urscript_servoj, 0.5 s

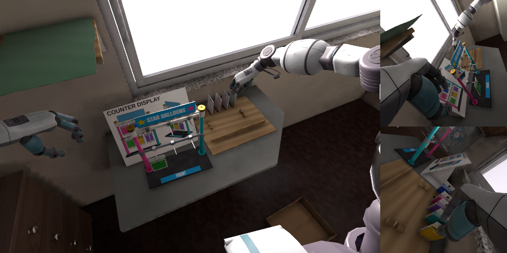R joints 124 26 -125 55 -14 53 73, 924 -123 136, 23 16 -96, -13 98 13, 2, tips 21 41 153, 24 75 155, 9 54 93. L joints 111 102 -68 102 130 -71 -48, 523 589 417, 14 -15 -98, -67 71 -20, 36, tips 22 -30 153, 34 -86 155, 9 -86 154. Torso joints 430. Base. Camera 132 279 865, 63 -9 -77, -21 -98 -5
servoj([2.1599, 0.4584, -2.1812, 0.9648, -0.2431, 0.9211, 1.2805]) # right
rq_move(250) # right
set_thumb([0.021, 0.041, 0.153]) # right
set_index([0.024, 0.075, 0.155]) # right
set_middle([0.009, 0.054, 0.093]) # right
servoj([1.9381, 1.7887, -1.1792, 1.7769, 2.2719, -1.2385, -0.8371]) # left
rq_move(177) # left
set_thumb([0.022, -0.030, 0.153]) # left
set_index([0.034, -0.086, 0.155]) # left
set_middle([0.009, -0.086, 0.154]) # left
set_torso([0.430])
set_base([0.000, 0.000, 0.0000])

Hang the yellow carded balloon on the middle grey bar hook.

servoj([2.1319, 0.4570, -2.1716, 0.9533, -0.2443, 0.9126, 1.2601]) # right
set_middle([0.009, 0.054, 0.092]) # right
rq_move(176) # left
set_thumb([0.021, -0.030, 0.153]) # left
